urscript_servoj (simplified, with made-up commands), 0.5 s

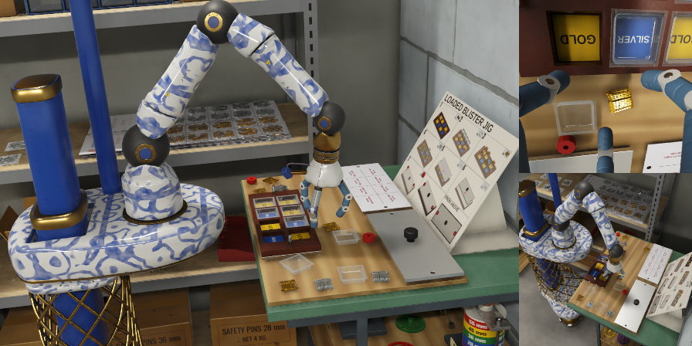R joints -1 30 -20 110 20 50 -91, 460 -79 75, -8 12 -99, 50 86 7, 78, tips 0 -47 147, 41 23 147, -41 23 147. Torso joints 543. Base. Camera 195 -1430 766, 8 92 -39, 99 -12 -6
servoj([-0.0200, 0.5165, -0.3410, 1.9222, 0.3438, 0.8730, -1.5828])
rq_move(115)
set_thumb([0.000, -0.047, 0.147])
set_index([0.041, 0.023, 0.147])
set_middle([-0.041, 0.023, 0.147])
set_torso([0.543])
set_base([0.000, 0.000, 0.0000])

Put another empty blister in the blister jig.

servoj([0.0570, 0.6065, -0.2951, 1.7730, 0.2335, 0.8120, -1.9850])
set_thumb([0.000, -0.048, 0.147])
set_middle([-0.041, 0.024, 0.147])
set_base([0.000, 0.000, -0.0001])
